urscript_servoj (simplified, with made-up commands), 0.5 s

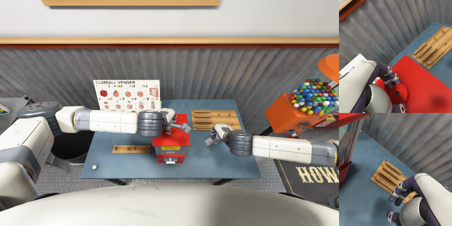R joints 47 63 -95 126 6 -62 90, 399 -230 222, 0 0 -100, 100 0 0, 15, tips 15 32 124, 23 62 126, 6 62 126, -10 40 66, -21 39 60. L joints 60 30 -91 126 24 -82 85, 410 -6 326, -3 -11 -99, -97 25 0, 33, tips 15 -22 124, 24 -69 125, 6 -69 125, -10 -43 56, -22 -42 51. Torso joints 945. Base. Head 0 56. Camera 121 0 864, 56 0 -83, 0 -100 0
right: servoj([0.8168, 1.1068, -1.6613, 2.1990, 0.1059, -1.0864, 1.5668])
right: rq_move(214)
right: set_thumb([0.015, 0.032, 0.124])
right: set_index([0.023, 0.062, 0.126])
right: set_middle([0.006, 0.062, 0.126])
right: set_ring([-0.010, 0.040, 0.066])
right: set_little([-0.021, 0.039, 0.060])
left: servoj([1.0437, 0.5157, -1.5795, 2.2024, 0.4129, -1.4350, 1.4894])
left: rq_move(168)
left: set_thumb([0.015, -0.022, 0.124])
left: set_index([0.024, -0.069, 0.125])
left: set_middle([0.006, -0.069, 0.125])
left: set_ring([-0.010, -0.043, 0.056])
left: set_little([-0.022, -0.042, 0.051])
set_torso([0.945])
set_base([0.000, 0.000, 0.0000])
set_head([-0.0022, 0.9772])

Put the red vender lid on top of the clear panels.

right: servoj([0.8160, 1.1076, -1.6616, 2.2005, 0.1042, -1.0871, 1.5677])
right: rq_move(216)
right: set_middle([0.006, 0.062, 0.125])
left: servoj([1.0200, 0.5178, -1.5954, 2.1818, 0.3816, -1.4084, 1.4859])
left: rq_move(207)
left: set_thumb([0.017, -0.039, 0.120])
left: set_index([0.022, -0.059, 0.123])
left: set_middle([0.006, -0.063, 0.123])
left: set_little([-0.021, -0.042, 0.051])
set_base([0.000, 0.000, 0.0001])
set_head([-0.0035, 0.9771])
